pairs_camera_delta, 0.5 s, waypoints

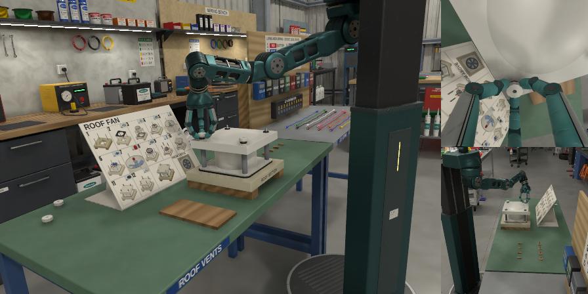R -63 -45 1132, 6 97 25, 8 25 -97, 23, tips 0 -19 151, 17 10 151, -18 10 152. Base. Camera 1233, -6 -96 -26

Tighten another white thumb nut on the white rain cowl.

position x=-1 y=-1 z=+0 rotation rx=-1.4 ry=-18.1 rz=-4.9 grip=+7 thumb thumb_x=+0 thumb_y=-4 thumb_z=+0 index index_x=+3 index_y=+1 index_z=+0 middle middle_x=-3 middle_y=+2 middle_z=+0 | base forward=+0 left=+0 turn_left=+0.0
